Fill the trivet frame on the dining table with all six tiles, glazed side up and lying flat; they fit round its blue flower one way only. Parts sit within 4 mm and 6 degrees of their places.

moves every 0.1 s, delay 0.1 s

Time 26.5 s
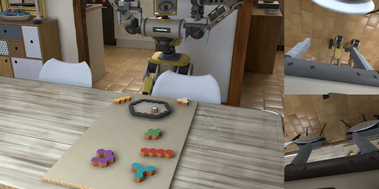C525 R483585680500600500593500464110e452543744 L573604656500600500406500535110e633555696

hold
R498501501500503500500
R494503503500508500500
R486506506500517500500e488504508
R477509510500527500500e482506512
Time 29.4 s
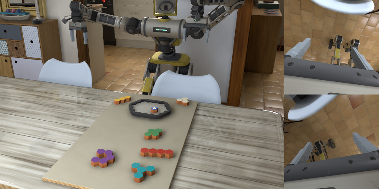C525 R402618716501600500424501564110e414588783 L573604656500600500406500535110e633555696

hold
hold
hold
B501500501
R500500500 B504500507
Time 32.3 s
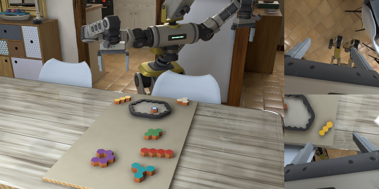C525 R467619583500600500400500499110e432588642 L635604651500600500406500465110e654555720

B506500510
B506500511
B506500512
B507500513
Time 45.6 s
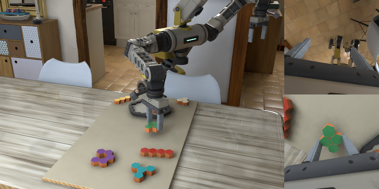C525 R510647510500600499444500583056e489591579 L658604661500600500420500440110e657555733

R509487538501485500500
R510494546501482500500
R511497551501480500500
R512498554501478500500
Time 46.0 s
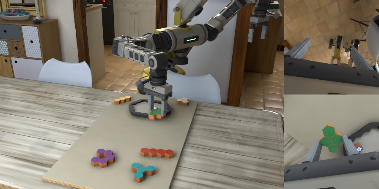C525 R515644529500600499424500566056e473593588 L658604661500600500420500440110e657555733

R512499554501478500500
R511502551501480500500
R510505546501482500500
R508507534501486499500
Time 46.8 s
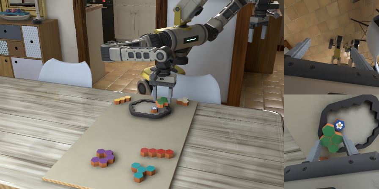C525 R521648556500600500405500532056e462601596 L658604661500600500420500440110e657555733

hold
R500500500
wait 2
R500501500
R500502500
R500504500
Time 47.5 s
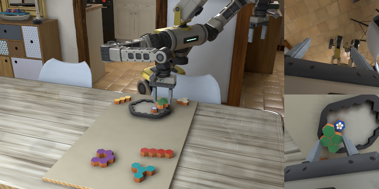C525 R521648556500600500405500533056e462601596 L658604661500600500420500440110e657555733

R500506500
R500507500
R500507500
R500507500
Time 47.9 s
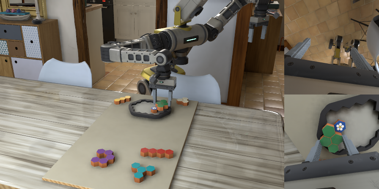C525 R521651556500600500405500532056e461601596 L658604661500600500420500440110e657555733

R500507500
R500506499
R500504499
R500502500
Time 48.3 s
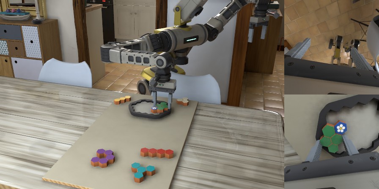C525 R521654556500600500405500533056e461602596 L658604661500600500420500440110e657555733

hold
R500500500
hold
R500500500500500500510
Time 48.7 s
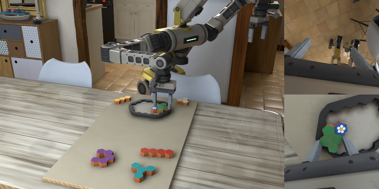C525 R521654556500600500405500533056e461602596 L658604661500600500420500440110e657555733

R500500500500500500506
hold
hold
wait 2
R500490500
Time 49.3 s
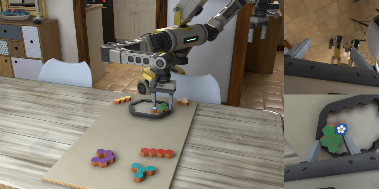C525 R521654556500600500405500533062e461602596 L658604661500600500420500440110e657555733

R500482499500500500486
R500483493498499501500
R498489484496499501500
R496493470492498502500
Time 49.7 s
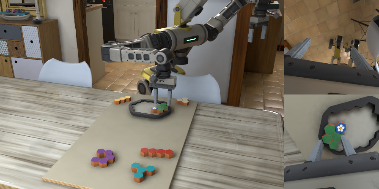C525 R521648553499600497405500532048e462600595 L658604661500600500420500440110e657555733

R495495457489497504500
R494497448486497505500
R493498443485497504500e513489490
R493499441484497504500
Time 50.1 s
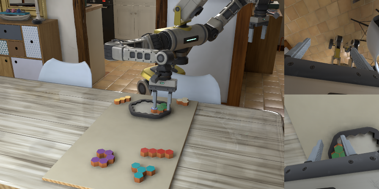C525 R518647532494597479404500528048e467597591 L658604661500600500420500440110e657554733

R493498441483496504500
R493499442484496504500
R493498441484497504500
R493498441483497503500
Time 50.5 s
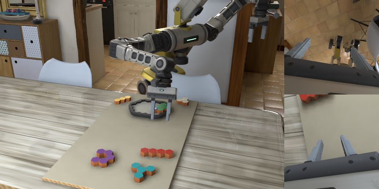C525 R515646506489589457403499523048e475594586 L658604661500600500420500440110e657554733

R493499442483496503500
R493499442483496503500
R493499442483496503500e528503485
R493500445484497502500e531505486
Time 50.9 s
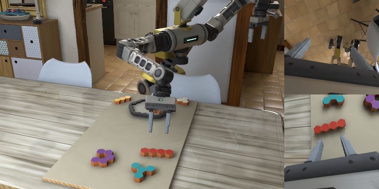C525 R512645484488578438402500518048e482594582 L658604661500600500420500440110e657554733

R494502451486497502500
R496506465489497501500
R498508478493498501500
R498507489
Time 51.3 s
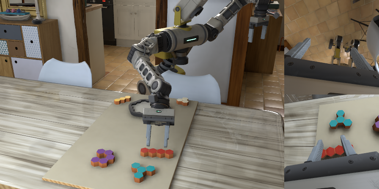C525 R509648465489565425401500514048e497600576 L658604661500600500420500440110e657555733

R500506496498500500500
hold
hold
hold
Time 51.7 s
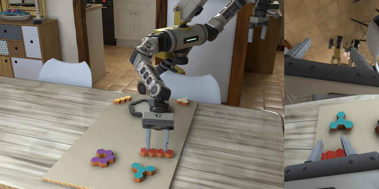C525 R509649464489564424401500514048e498601575 L658604661500600500420500440110e657555733

R500504500
R500509501
R501513501
R500513500
R500511500
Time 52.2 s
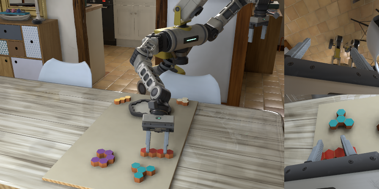C525 R509653465489564424401500514048e499603575 L658604661500600500420500440110e657555733

R500507501
R500504503501500500500
R501501507502500500500
R502500514503500499500
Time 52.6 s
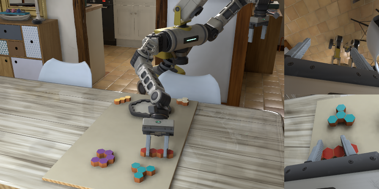C525 R509656465489564424401500514048e498604575 L658604661500600500420500440110e657555733

R503501522504500499500
R503503530505500499500
R505503535507500499500e470494512
R504503538508500499500e471499512
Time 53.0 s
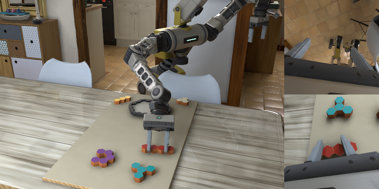C525 R511656476490569428401500514048e486599579 L658604661500600500420500440110e657555733

R505503538508500499500e475499512
R505504538507500499500e478497512
R505504537507500499500e481499511
R503504533507500500500e484501510
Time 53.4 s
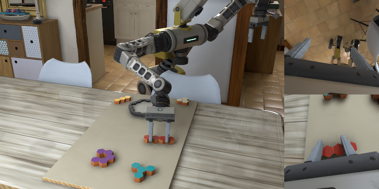C525 R513656490491575435401500514048e478598584 L658604661500600500420500440110e657555733

R503504526506500500500
R502504518505500500500
R501503511
R500503506502500500500
